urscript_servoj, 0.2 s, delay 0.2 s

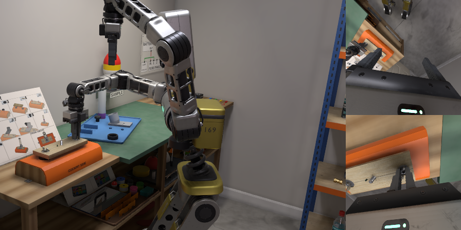R joints 97 40 -97 93 -84 87 89, 478 -177 116, 0 1 -100, -59 -81 -1, 12. L joints 168 22 -124 73 155 -116 44, 308 148 514, 0 0 -100, 0 100 0, 110. Torso joints 403. Base. Camera 241 1430 696, -11 -95 -28, -99 10 7
servoj([1.7015, 0.6951, -1.6939, 1.6294, -1.4644, 1.5189, 1.5589]) # right
rq_move(228) # right
servoj([2.9263, 0.3768, -2.1701, 1.2694, 2.7091, -2.0216, 0.7688]) # left
rq_move(0) # left
set_torso([0.403])
set_base([0.000, 0.000, 0.0000])

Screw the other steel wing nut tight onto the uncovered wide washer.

servoj([1.7082, 0.6947, -1.7040, 1.6329, -1.4625, 1.5173, 2.4606]) # right
rq_move(255) # right
servoj([2.9265, 0.3761, -2.1696, 1.2705, 2.7095, -2.0215, 0.7693]) # left
set_base([0.000, 0.000, -0.0002])
